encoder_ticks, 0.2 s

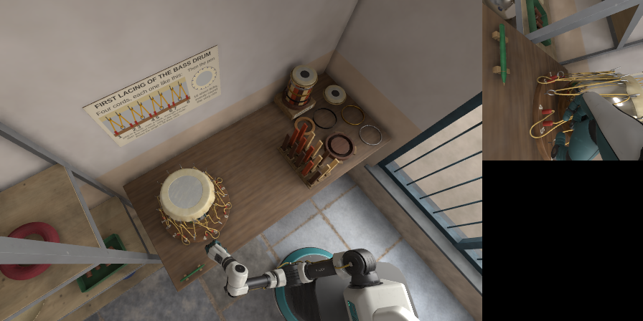R joints 46 -5 83 -48 -82 5, 619 -334 113, -10 -57 -82, 91 -38 15, 11, tips 17 29 106, 18 66 108, 6 43 74, -10 40 67, -22 39 60. Torso joints 199. Base. Camera 555 -244 1405, -8 -38 -92, -99 13 3
2571,1995,2992,1500,1117,2109,11,17,29,106,18,66,108,6,43,74,-10,40,67,-22,39,60,199,0,0,2048

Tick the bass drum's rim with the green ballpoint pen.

2574,1992,2998,1509,1088,2159,11,17,28,106,18,66,108,6,43,74,-10,40,67,-21,39,59,199,0,0,2048
